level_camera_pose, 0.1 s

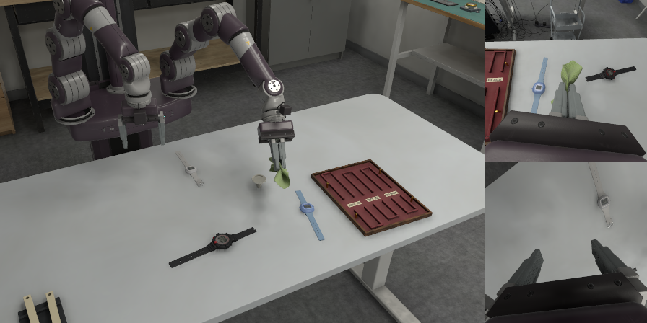R -277 701 1145, 0 100 0, 98 0 18, 94. L 109 733 1071, 11 67 -73, -99 0 -15, 6. Base. Camera 869, 0 56 83, 100 -1 0
R431675536500600500598500518094 L527683518511567427401500485006 B500500500

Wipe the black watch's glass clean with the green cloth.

L516682512504566425400500494007
